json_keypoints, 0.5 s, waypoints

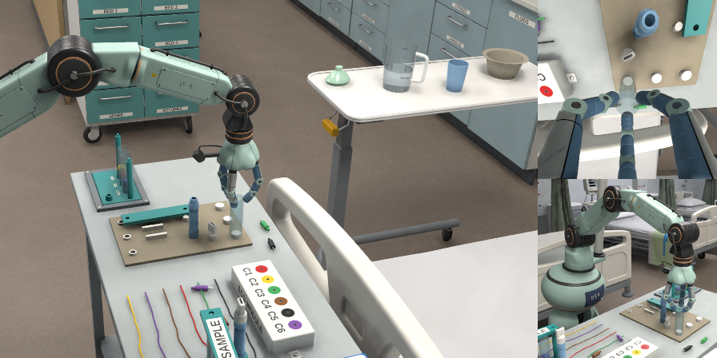R 606 -186 118, 0 -1 -100, 72 70 0, 27, tips 0 -21 147, 19 11 147, -19 11 147. Base. Camera -128 -1489 1018, 46 74 -49, 86 -51 5
{"arm": {"points": [605.7, -184.8, 238.2, 588.8, -202.0, 118.3, 622.7, -169.0, 118.2], "thumb": [0.0, -21.4, 146.9], "index": [19.2, 10.9, 146.9], "middle": [-18.7, 10.6, 147.2]}, "base": [0.0, 0.0, 0.000]}

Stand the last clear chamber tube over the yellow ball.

{"arm": {"points": [596.6, -135.6, 276.0, 585.4, -147.2, 156.1, 607.9, -125.3, 156.0], "thumb": [0.0, -11.4, 142.3], "index": [5.7, 2.6, 139.4], "middle": [-4.2, 2.9, 139.7]}, "base": [-0.1, 0.0, 0.000]}
